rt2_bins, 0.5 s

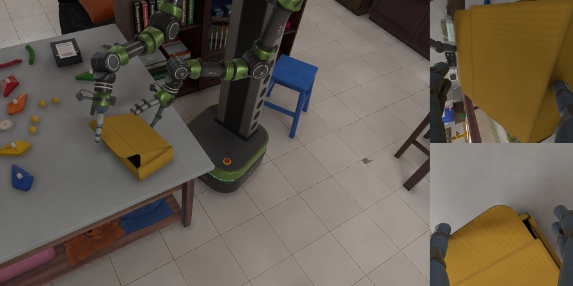R 779 -94 912, 31 -10 -95, -58 -81 -11, 126, tips 0 -76 145, 12 73 147, -12 73 146. L 623 -10 887, 89 -11 -44, -44 6 -90, 126, tips 0 77 144, 12 -74 147, -12 -74 147. Base. Camera 1224 708 1886, -54 -34 -77, -62 78 9

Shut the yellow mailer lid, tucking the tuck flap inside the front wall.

0 118 129 114 133 159 127 13 128 129 128 128 128 128 128 128 128 130 128 128 128 128 128 9 128 126 129 128 128 128 128 128 128 128 128 128
